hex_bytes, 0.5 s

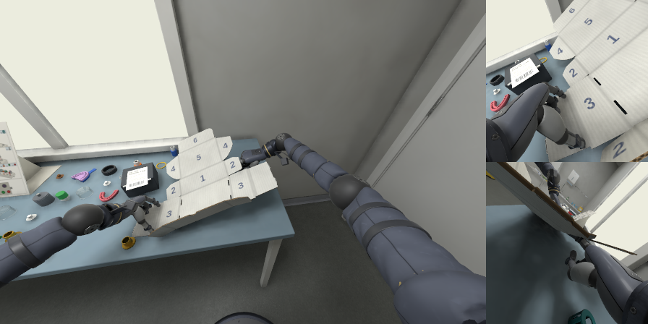R 0 506 518, -36 93 -5, -92 -37 -13, 0, tips 30 83 87, 28 144 96, 5 41 64, -10 37 59, -21 38 55. L -329 537 327, 31 95 6, 16 1 -99, 65, tips 18 9 123, 16 -98 125, 6 -43 70, -10 -41 63, -21 -40 57. Base. Camera 552, 0 65 76, 100 0 0

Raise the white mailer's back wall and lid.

AA094F79EB1989B5A7FFF8008008007ED8127E88008008008008008008008008008008008008008008007A780080E7FD7FF7ED7FB80080181F80180C8087F980280E800800800
